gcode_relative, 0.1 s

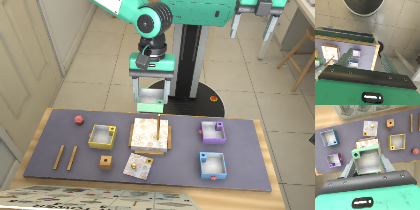R 605 -138 944, 25 1 -97, 4 -100 0, 68. L 429 124 1055, 0 0 -100, 0 100 0, 82. Base. Camera 1078 -93 1432, -68 -4 -74, -9 100 3

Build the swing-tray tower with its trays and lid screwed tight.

T1 G91 G1 X0.8 Y-0.2 Z-2.7 A0.0 B0.0 C0.0 S66.5
